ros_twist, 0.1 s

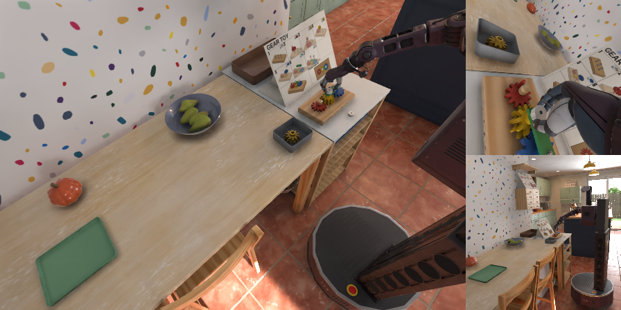R 566 -164 96, 1 -1 -100, 69 73 0, 20, tips 12 24 104, 20 57 105, 5 55 104, -8 34 52, -18 33 47. Base. Camera 54 601 809, 54 -24 -81, -54 -83 -11

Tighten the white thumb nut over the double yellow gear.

twist: {linear: {x: -0.003, y: 0.001, z: -0.009}, angular: {x: -0.01, y: 0.09, z: -1.04}}
gripper: {position: 0.004}
thumb: {thumb_x: -0.002, thumb_y: -0.013, thumb_z: 0.011}
index: {index_x: -0.002, index_y: 0.012, index_z: 0.008}
middle: {middle_x: 0.009, middle_y: 0.013, middle_z: 0.000}
ring: {ring_x: 0.001, ring_y: -0.001, ring_z: -0.016}
little: {little_x: 0.000, little_y: 0.000, little_z: 0.000}
cmd_vel: {linear: {x: 0.000, y: 0.000}, angular: {z: 0.00}}
